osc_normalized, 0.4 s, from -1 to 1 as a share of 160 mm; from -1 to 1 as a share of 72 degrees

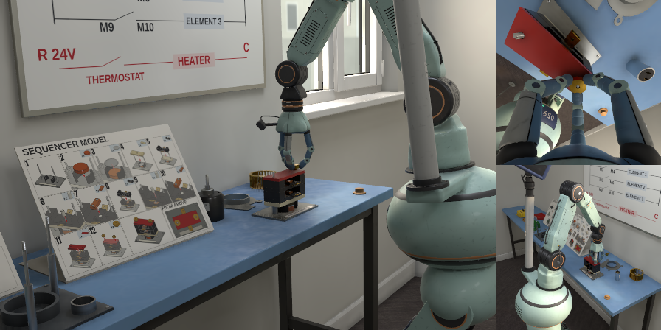R 345 62 126, 0 1 -100, 25 -97 -1, 21, tips 0 -18 146, 16 8 146, -18 8 146. Base. Camera -562 1434 445, 60 -77 -19, -79 -61 -4

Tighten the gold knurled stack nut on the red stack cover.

[0.001, 0.002, -0.001, -0.002, 0.001, -0.713, 0.92, 0.000, 0.000, 0.000, 0.000, 0.000, 0.000, 0.000, 0.000, 0.000, 0.000, -0.002, 0.000]
